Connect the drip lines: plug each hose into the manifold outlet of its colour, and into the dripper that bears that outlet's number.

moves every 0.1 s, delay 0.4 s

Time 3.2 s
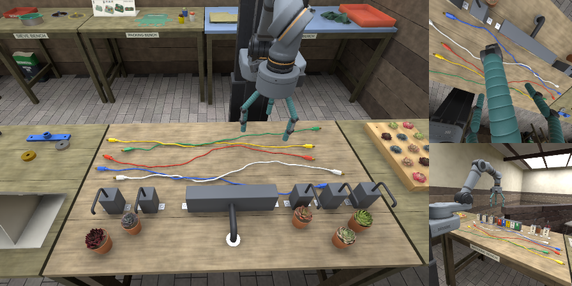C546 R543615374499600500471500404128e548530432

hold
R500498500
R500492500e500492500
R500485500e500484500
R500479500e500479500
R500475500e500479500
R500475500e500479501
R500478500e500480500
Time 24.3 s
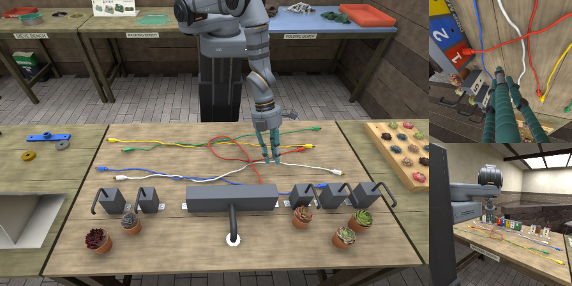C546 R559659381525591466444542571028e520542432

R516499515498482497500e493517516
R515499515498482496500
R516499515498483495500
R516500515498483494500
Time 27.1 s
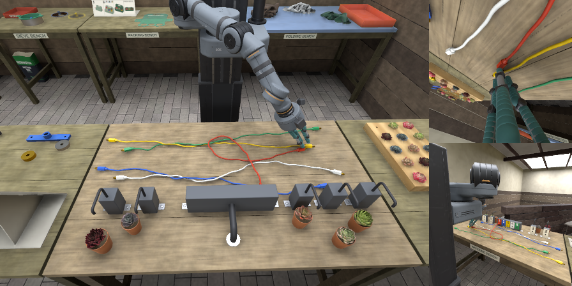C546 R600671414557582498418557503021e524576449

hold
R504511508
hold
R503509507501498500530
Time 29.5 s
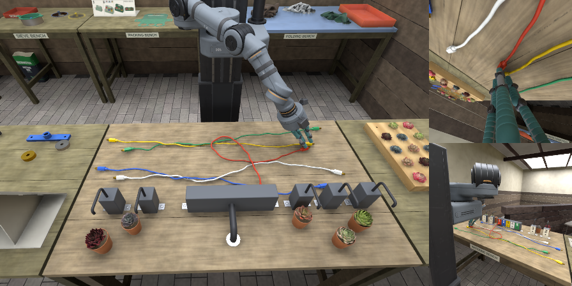C546 R603671414557582498418557502021e525577449

R500507500
R500513500
R501515501
R502515504
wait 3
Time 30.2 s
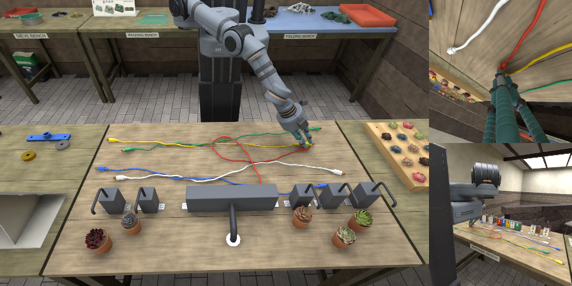C546 R602672413558582496419558503020e524579449

R504512509503498501478
hold
hold
hold
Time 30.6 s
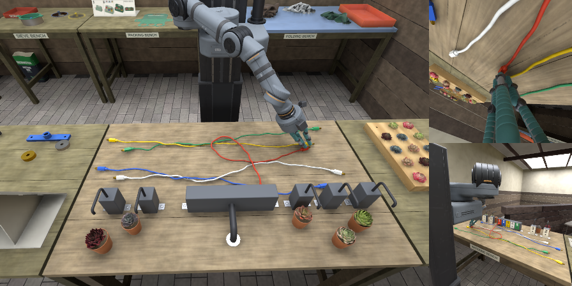C546 R602672412558581495419558503020e524579449

R504512509
hold
hold
hold
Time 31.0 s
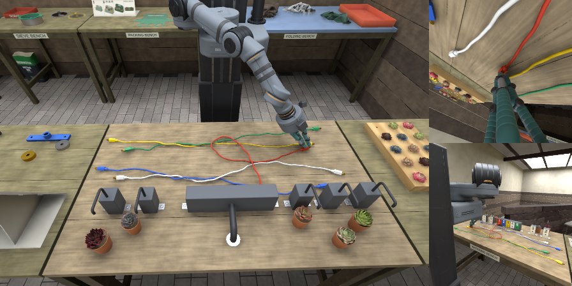C546 R602673412558581496419558503007e524579449

R501501499500500500500
hold
hold
hold
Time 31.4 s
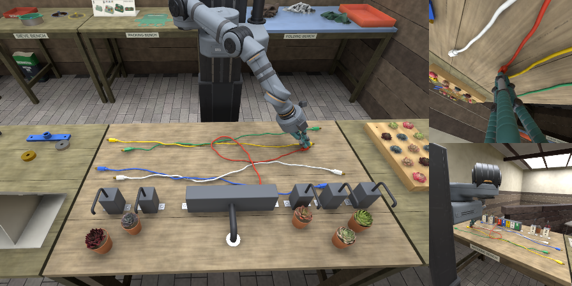C546 R602673412558581496419558503005e524579449

hold
R500500500
hold
hold
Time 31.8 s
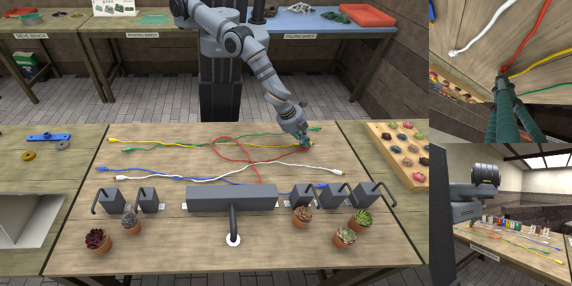C546 R602672412558581496419558503005e524579449

hold
R500500500
hold
hold
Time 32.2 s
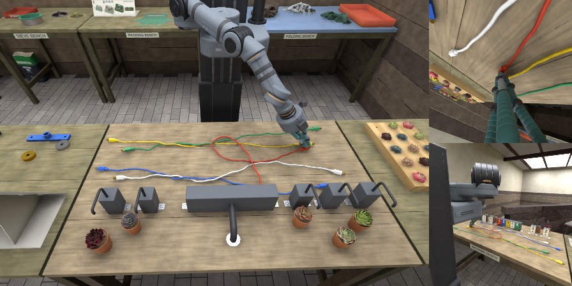C546 R602672412558581496419558503005e524579449

hold
hold
R500500500500500500521
hold
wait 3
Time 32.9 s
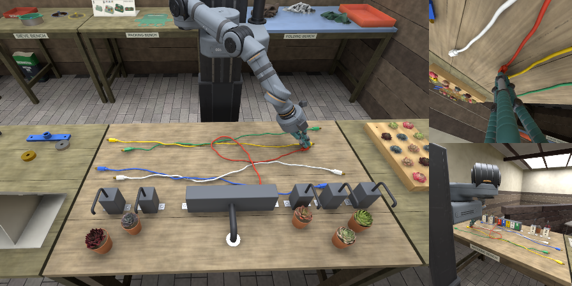C546 R602672412558581496419558503006e524579449

hold
R499501502501499500500
R497501506502499501500
R493498508501499501500
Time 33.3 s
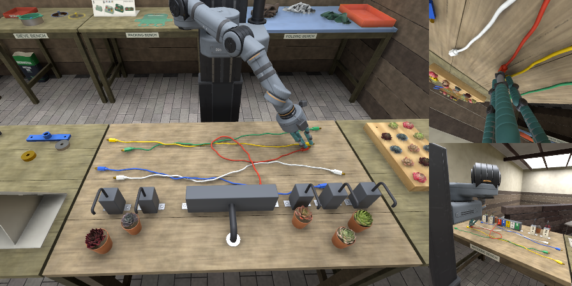C546 R602672412558581496419558503025e524579449

R489490506
R488485502
R492487501
R496494501
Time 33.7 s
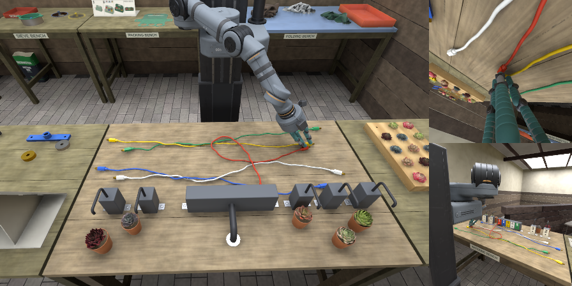C546 R601672414557582498418557502025e523578450

R499497500
R499499500
hold
hold
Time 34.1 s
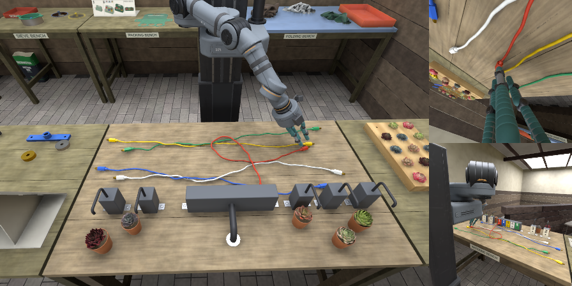C546 R597667415557582498418557502027e521573452

hold
hold
R504504502500498500493
R507507504500496500500
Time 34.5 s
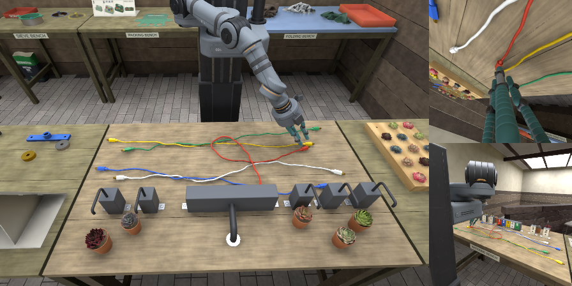C546 R596667415557582498418557502027e521573452

R509511505500495500500
R511513504500494500500
R510513504
R508511501
R506511502
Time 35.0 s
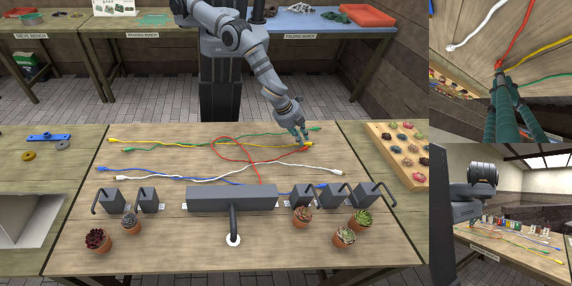C546 R599669416557582501418557498020e522575450

R507512503
hold
hold
hold
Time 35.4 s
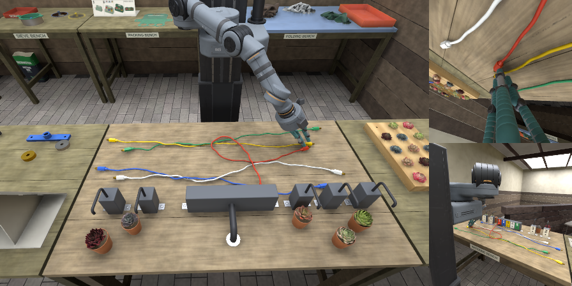C546 R601672416557582501418557496019e524579448

hold
R504508506502498500532
R504507506
R504507505
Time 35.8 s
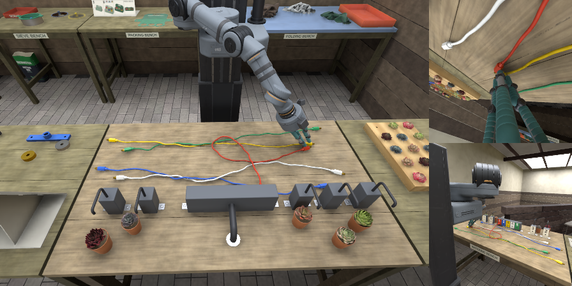C546 R602672416558582501418557496019e524579449

R504506505
R503500504
R502494504
R501493502
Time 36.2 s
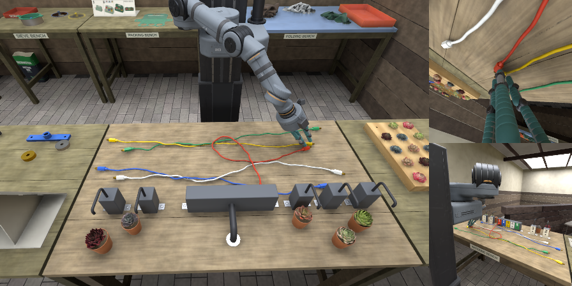C546 R602672416558582501418558495035e524579449

R500496501
hold
hold
R500501499500500500470
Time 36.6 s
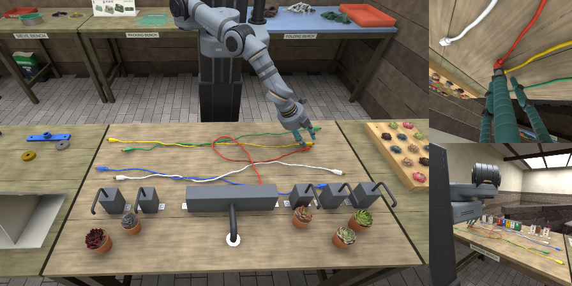C546 R603670417557582503418557495051e525577449

hold
R500501500
hold
hold
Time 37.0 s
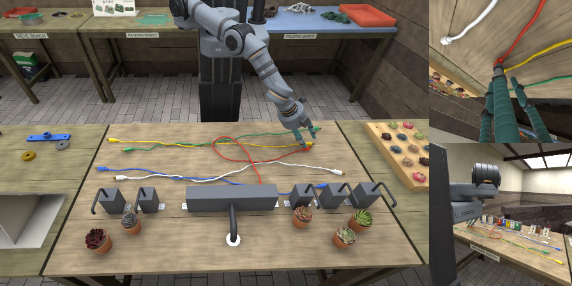C546 R603670417557582503418557495050e525577449

hold
hold
hold
R500507500
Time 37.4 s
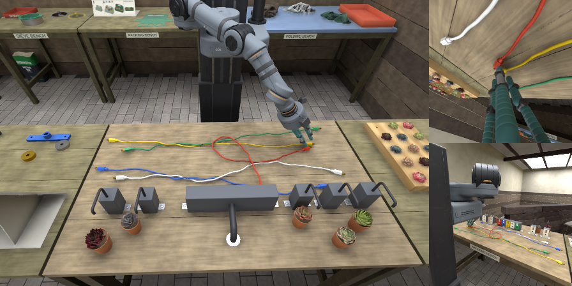C546 R603670417557582503418557495022e525577449

R500513500
R500512500e499512500
R501512502e500514500
R502512504e500512501
hold
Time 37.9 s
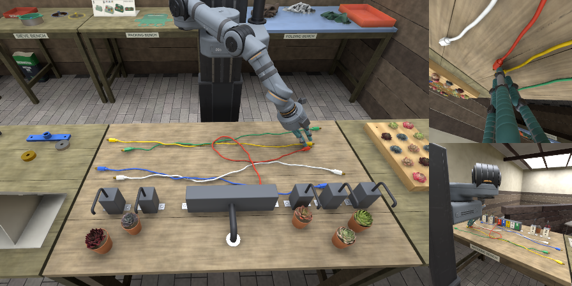C546 R603672417558582502419558495022e525579448

R503503500501500500500
hold
R500501500501500500490
R500501500500500500490
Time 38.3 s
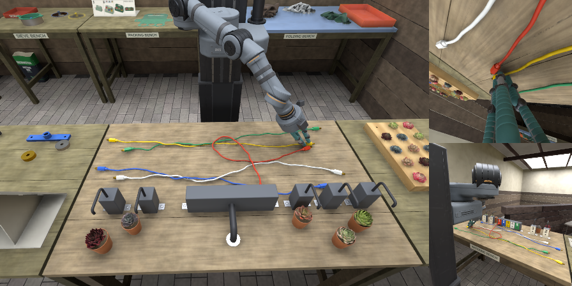C546 R603675417557582502418557495020e524582449

R500501500500500500490
hold
R500501500500500500490
R500502499500500500492
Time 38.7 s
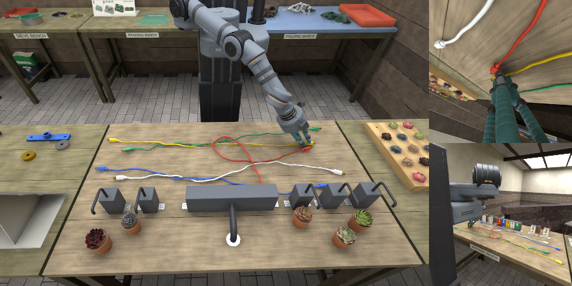C546 R603675417557582503418557495020e524582449

R500502499500501500494
R500502499500501501495
R501502499500500501495
hold
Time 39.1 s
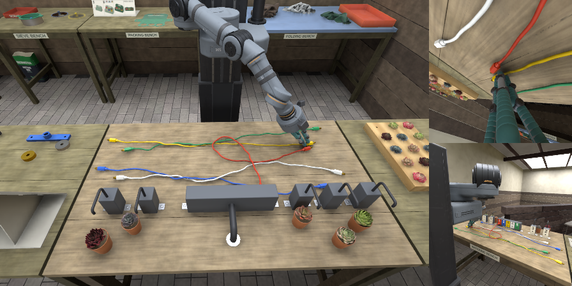C546 R603675418558582503419558495010e524582449

hold
hold
R500500500
hold
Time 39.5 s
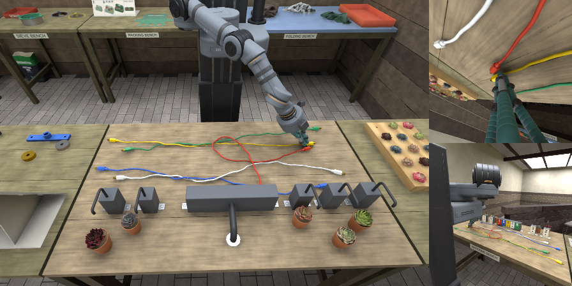C546 R603675417557582503418557496003e524582448

hold
R500501499
hold
R500501499500500500526
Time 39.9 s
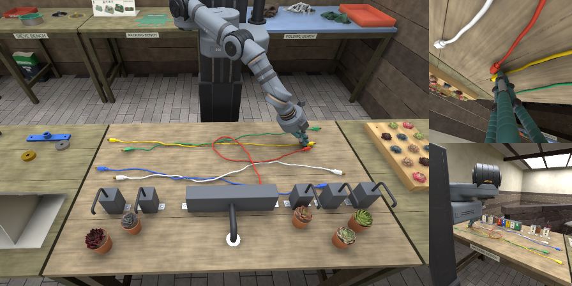C546 R603675418557582503418557496002e524582449

hold
R499499500
R496495500
R492490499
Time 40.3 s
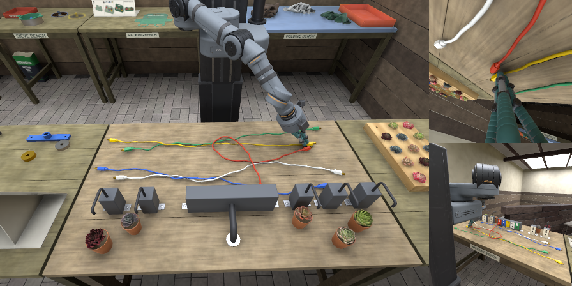C546 R603675417557582503418557496002e524582449

R489485499
R489483500
R492487500
R495493500
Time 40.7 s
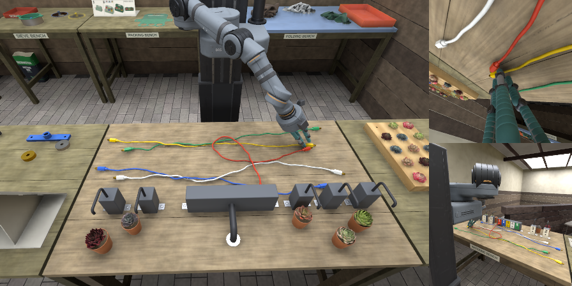C546 R601673417557582503418557496028e523580449

R497497500
R499499500
hold
hold
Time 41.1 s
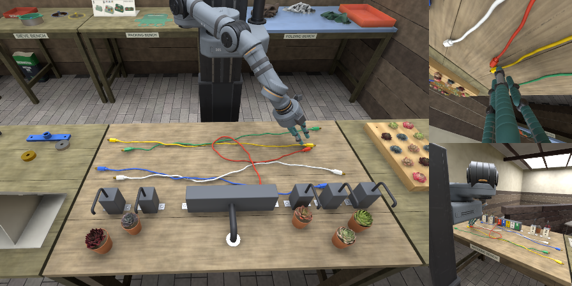C546 R597667417557582503418557496028e521575451

R504504499500502500493
R507508498500504500500
R510512498500505500500
R511513496500505500500
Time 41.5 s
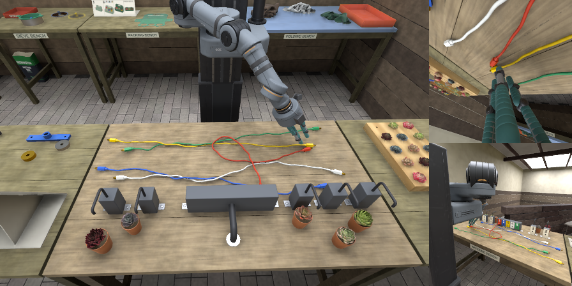C546 R597667417557582503418557496028e521574451

R510513497500503500500
R508511499
R506509500
R505508500
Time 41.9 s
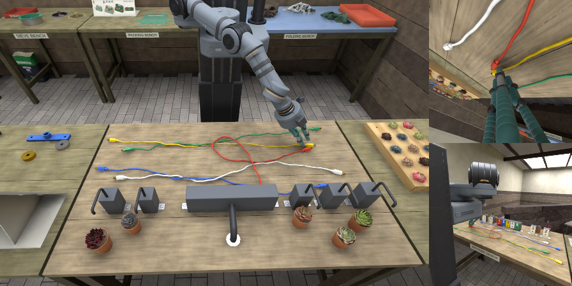C546 R601671416557582500418557501021e523578450

hold
hold
hold
R500502500500500500479
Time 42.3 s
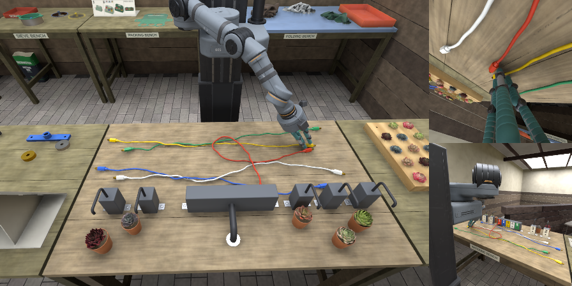C546 R604675416557582500418557502021e525581449

R500503500
hold
R499504501500500500500
hold
hold
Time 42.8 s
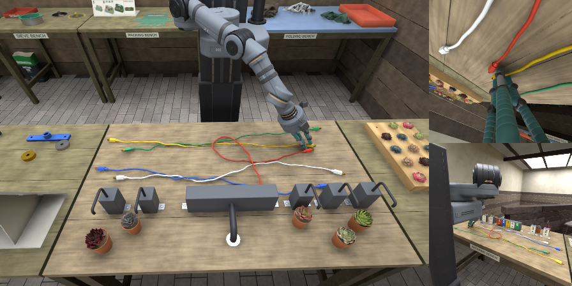C546 R604675416557582499418557502020e525581449

hold
R499504500
hold
hold
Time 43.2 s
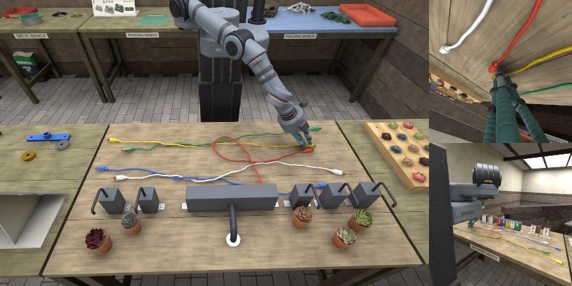C546 R604675416558581499419558502017e525582449

R500500500500500500500
hold
R500501500
hold
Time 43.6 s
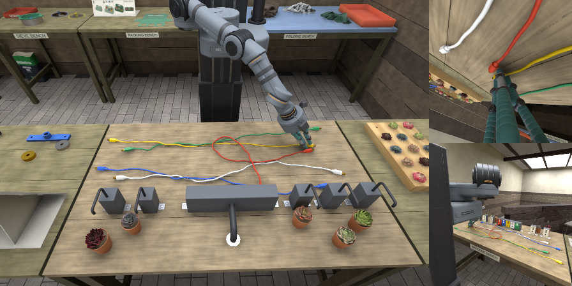C546 R604675416558581499419558502015e525582449

R500500500
hold
hold
hold
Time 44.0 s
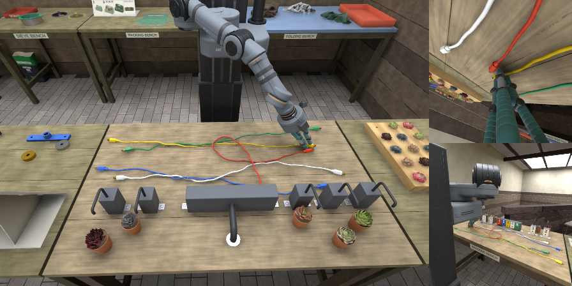C546 R604675416558581499419558501014e525582449

hold
R500500500500500500514
hold
hold
hold
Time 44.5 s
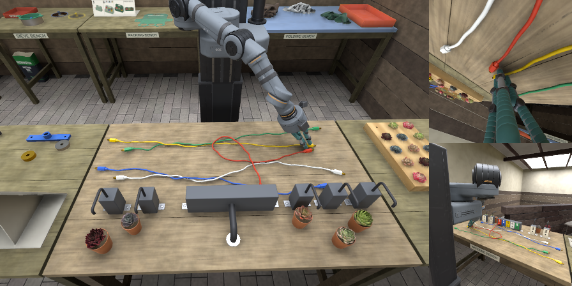C546 R604675416558581499419558501013e525582449

hold
hold
R498499500
R494495501500500501500
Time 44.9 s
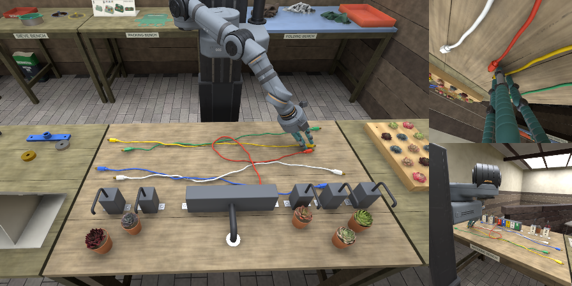C546 R604675416558581499419558501028e525582449

R490489501
R488483501
R489483502
R493487501
R496493500
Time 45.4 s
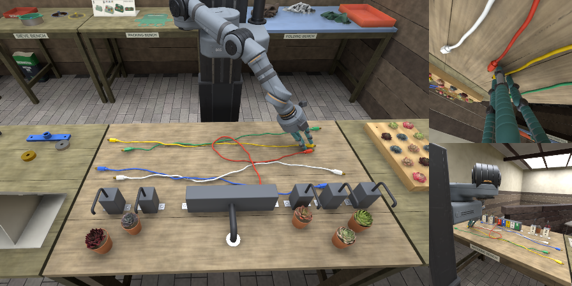C546 R602673416557582499418557501028e524579451

R498497500
hold
hold
hold
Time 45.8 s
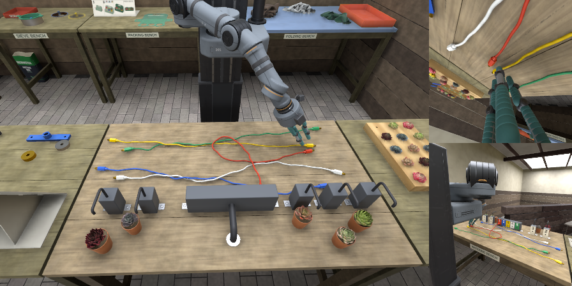C546 R598667416557582498418557502028e522574453

hold
R504506499
R509512499
R511516498
R511517498
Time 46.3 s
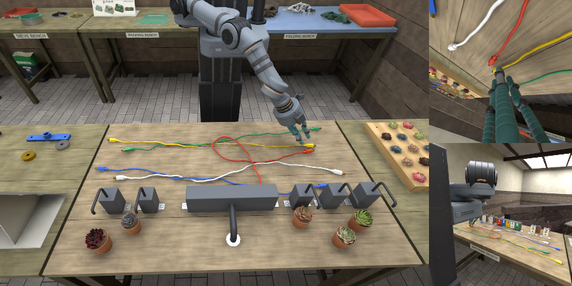C546 R598666416557582499418557501028e522573453

R509513499
R506508500
R503504500
hold
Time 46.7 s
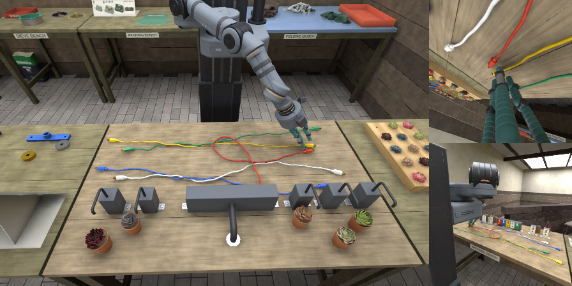C546 R602672415557582499418557501028e524579450

hold
R501501500500500500472
R501502500
hold
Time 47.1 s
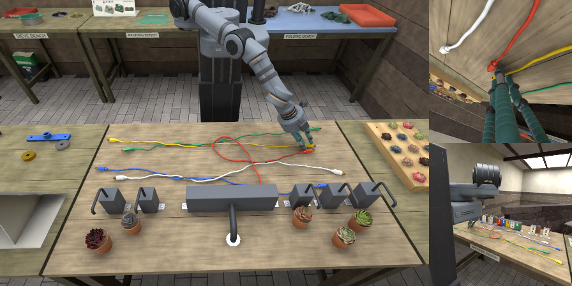C546 R604675416557582499418557502028e525581449

R500502500
hold
hold
hold
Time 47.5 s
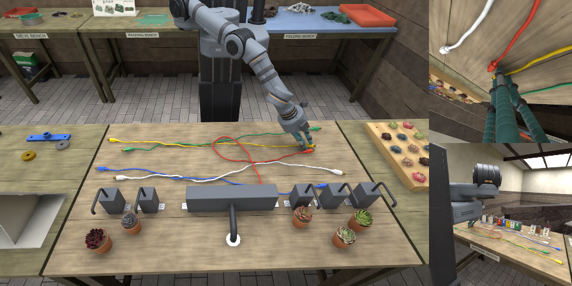C546 R604675416557582499418557501017e526581449

hold
R500503500
hold
hold
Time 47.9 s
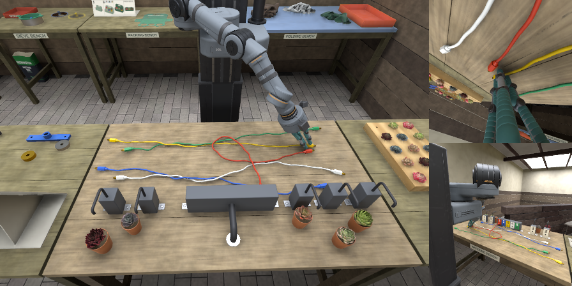C546 R604675415558582499418558501013e525581449

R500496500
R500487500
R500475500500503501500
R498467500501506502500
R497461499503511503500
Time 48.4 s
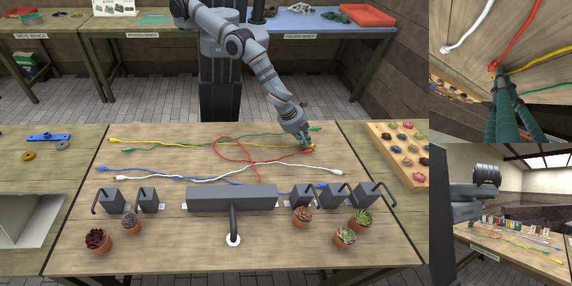C546 R604674416557582499418557502013e525581449

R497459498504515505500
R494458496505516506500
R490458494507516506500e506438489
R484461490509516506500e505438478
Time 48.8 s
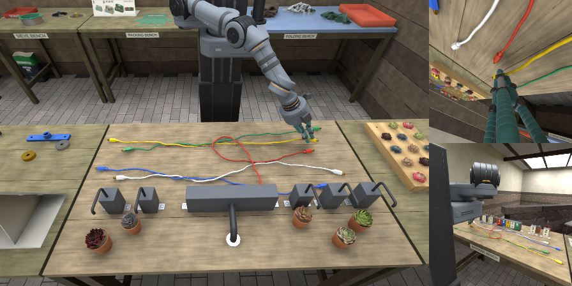C546 R603661415555583495417556510014e526566452

R479466486510515506500e501447476
R473474482511515505500e494462477
R469480480511515503500e487477480
R466489477510514501500e481490483
